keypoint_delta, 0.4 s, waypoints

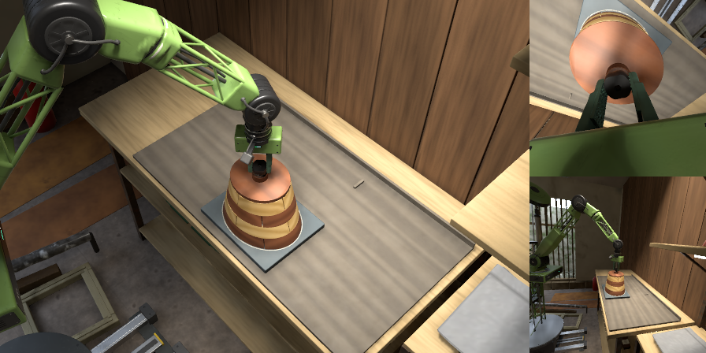R -36 1143 977, 0 100 0, -100 0 8, 35. Base. Camera 1372, -2 77 64, 100 2 0

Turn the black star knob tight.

R500499500524500499476500501 B500500500
